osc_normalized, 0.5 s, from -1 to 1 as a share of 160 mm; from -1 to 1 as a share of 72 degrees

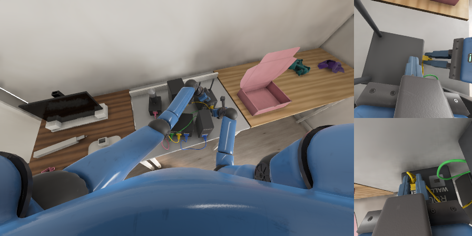R 552 -313 46, 63 7 -77, -14 99 -3, 16. L 603 -267 118, 13 -64 -76, -98 -20 0, 0. Base. Camera 93 -5 781, 49 -4 -87, -8 -100 0

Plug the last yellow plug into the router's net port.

[0.013, -0.013, 0.000, -0.009, 0.003, 0.020, 1.00, -0.005, -0.004, -0.015, 0.000, 0.000, 0.000, 1.00, -0.002, 0.001, 0.000]
